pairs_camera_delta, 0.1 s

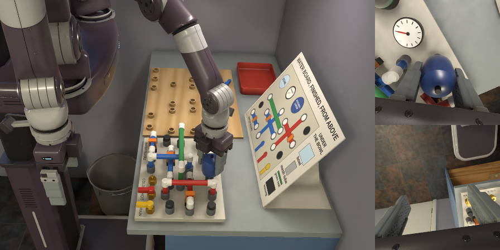R -253 112 767, -4 77 63, -1 -63 77, 94. L 66 110 1045, -3 77 63, 75 44 -50, 50. Base. Camera 828, 4 -77 -63

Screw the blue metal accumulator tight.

R: position x=+0 y=+0 z=+0 | L: position x=+0 y=+0 z=+0 rotation rx=+0.1 ry=+0.4 rz=+0.9 grip=-10
